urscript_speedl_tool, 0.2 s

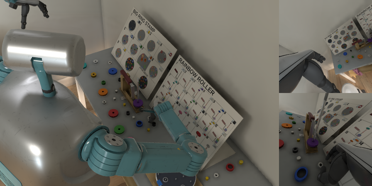R 66 1155 958, -30 95 9, 28 0 96, 14, tips 17 26 106, 18 66 107, 6 44 73. L -437 764 1156, 0 100 0, -66 0 -75, 96, tips 15 12 123, 21 -106 124, 4 -106 125. Base. Camera 1975, 1 72 69, 100 -1 0

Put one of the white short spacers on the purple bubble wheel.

speedl(in_tool([0.000, 0.000, 0.000, 0.00, 0.00, 0.00]), a=5) # right
rq_move(221) # right
set_thumb([0.002, 0.008, 0.001]) # right
set_index([0.001, 0.006, 0.004]) # right
set_middle([0.000, 0.002, 0.005]) # right
speedl(in_tool([0.000, 0.000, 0.000, 0.00, 0.00, 0.00]), a=5) # left
rq_move(0) # left
set_thumb([0.000, 0.000, 0.000]) # left
set_index([0.000, 0.000, 0.000]) # left
set_middle([0.000, 0.000, 0.000]) # left
set_base([0.000, 0.000, 0.00])
